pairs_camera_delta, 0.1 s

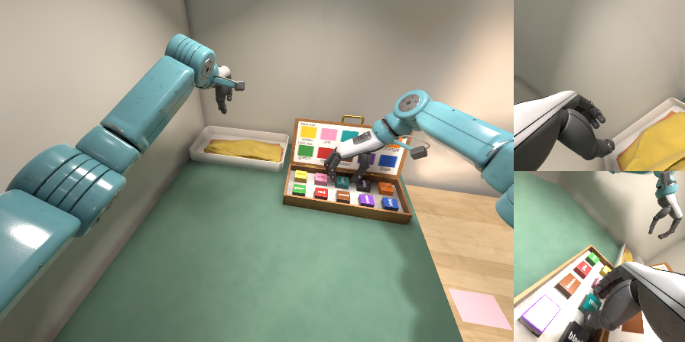R 234 17 625, -1 77 64, -98 -14 15, 34, tips 15 22 125, 21 70 125, 4 72 125. L -86 -187 636, 4 51 86, -10 86 -51, 33, tips 15 -23 124, 21 -71 125, 4 -71 125. Base. Head 0 40. Camera 460, 0 -76 -64

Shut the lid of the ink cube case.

R: position x=-1 y=-15 z=-17 rotation rx=+0.2 ry=+2.4 rz=+2.3 grip=+1 thumb thumb_x=+0 thumb_y=+0 thumb_z=+0 index index_x=+0 index_y=+1 index_z=+0 middle middle_x=+0 middle_y=+0 middle_z=+0 | L: position x=+0 y=+0 z=+0 grip=+1 thumb thumb_x=+0 thumb_y=+0 thumb_z=+0 index index_x=+0 index_y=+0 index_z=+0 middle middle_x=+0 middle_y=+0 middle_z=+0 | base forward=+0 left=+0 turn_left=+0.0 | head pan=+0.1 tilt=+0.0
